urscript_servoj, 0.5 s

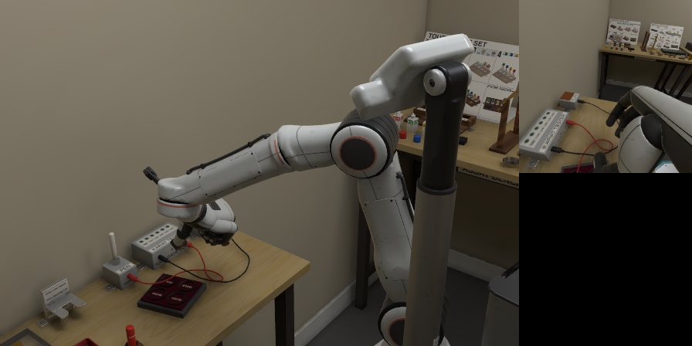R joints -27 11 109 -71 75 130, 633 98 143, 47 4 -88, 3 -100 -3, 35, tips 21 28 163, 22 106 165, 9 62 105, -14 57 94, -31 55 85. Torso joints 474. Camera -497 836 1006, 68 -57 -46, -66 -75 -3
servoj([-0.4740, 0.1997, 1.9052, -1.2398, 1.3078, 2.2618])
rq_move(190)
set_thumb([0.021, 0.028, 0.163])
set_index([0.022, 0.106, 0.165])
set_middle([0.009, 0.062, 0.105])
set_ring([-0.014, 0.057, 0.094])
set_little([-0.031, 0.055, 0.085])
set_torso([0.474])

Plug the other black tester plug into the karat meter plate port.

servoj([-0.5447, -0.0901, 2.2229, -1.3412, 1.2178, 2.5318])
rq_move(189)
set_thumb([0.022, 0.027, 0.163])
set_index([0.021, 0.106, 0.165])
set_middle([0.008, 0.062, 0.105])
set_little([-0.030, 0.055, 0.085])
